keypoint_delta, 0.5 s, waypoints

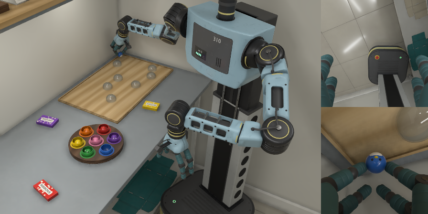R -228 993 1899, -25 91 32, -80 0 -60, 22, tips 18 -17 131, 19 21 131, -19 10 129, -19 -12 129. L 67 916 910, 0 100 0, -64 0 77, 112, tips 19 66 131, 19 -66 131, -19 -66 131, -19 66 131. Base. Camera 1051, 1 59 80, 100 -2 0

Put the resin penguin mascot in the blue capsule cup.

R486474321525517453545517476t500505499i500491498m500499500r500500500 L500500500500500500500500500 B500500500
